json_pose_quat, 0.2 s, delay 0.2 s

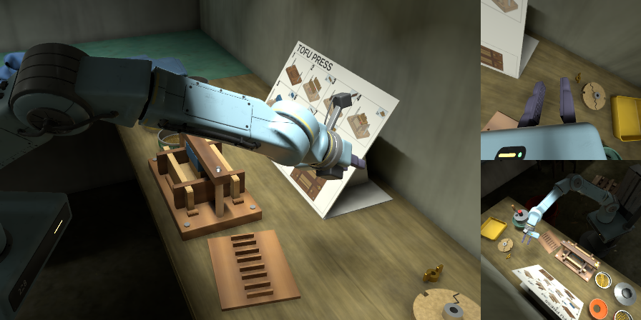R 818 51 227, 70 45 -56, 71 -53 46, 25. Camera 644 -637 669, -4 84 -54, 100 5 0
{"arm": {"position": [0.818, 0.051, 0.227], "rotation": [0.005, 0.737, 0.484, 0.471], "gripper": 0.025}}

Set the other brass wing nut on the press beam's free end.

{"arm": {"position": [0.858, 0.031, 0.217], "rotation": [0.007, 0.784, 0.344, 0.517]}}
